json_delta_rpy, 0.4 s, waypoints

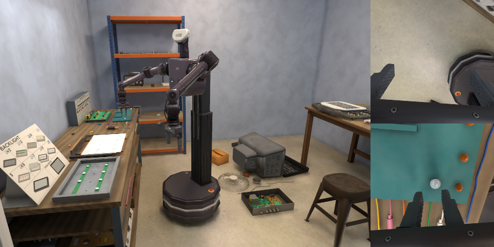R 341 -633 821, 0 0 -100, -97 25 0, 27. L 439 455 897, 0 0 -100, 0 -100 0, 110. Base. Camera 1089 1545 1418, -53 -79 -30, -83 56 -1

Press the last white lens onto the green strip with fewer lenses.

{"right": {"position": {"x": -8.4, "y": -7.3, "z": -27.2}, "rotation": {"roll": 0.1, "pitch": 0.2, "yaw": -0.5}}, "left": {"position": {"x": -0.6, "y": -0.3, "z": 0.4}, "rotation": {"roll": -0.1, "pitch": -0.1, "yaw": 0.0}}, "base": {"forward": -0.2, "left": -0.1, "turn_left": 0.0}}
